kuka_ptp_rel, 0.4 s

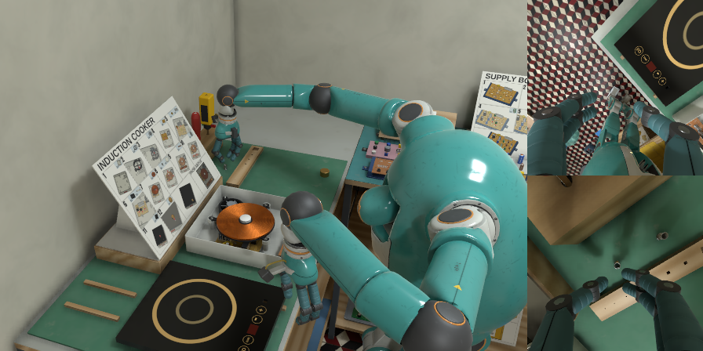R joints 74 63 -53 53 -101 87 -40, 589 -473 64, 6 -5 -100, -71 -71 -1, 18, tips 0 -18 145, 12 17 147, -12 18 147. L joints 83 93 -54 128 -72 92 -3, 345 293 200, 0 -1 -100, 50 -87 1, 51, tips 0 35 145, 12 -33 146, -12 -34 146. Torso joints 469. Base. Camera 366 1004 976, 5 -83 -55, -100 -7 1

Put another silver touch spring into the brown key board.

R: PTP_REL {A1 0.21, A2 -1.27, A3 -0.32, A4 -3.06, A5 -0.26, A6 -0.94, A7 -2.30}
R: GRIP(18.9)
L: GRIP(51.4)
